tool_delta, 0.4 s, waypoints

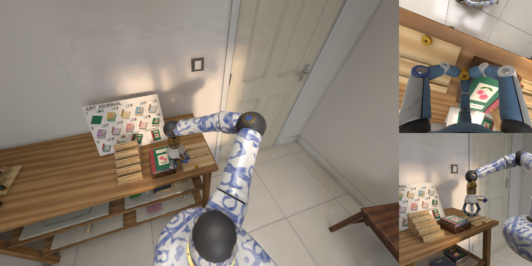R -117 713 498, 0 100 1, -99 1 -14, 16, tips 0 -19 131, 13 7 131, -13 6 132. Base. Camera 1601, 0 70 72, 100 0 0

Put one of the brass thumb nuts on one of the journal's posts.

R501541492500500416485t500502499i495497497m505498497 B500499500
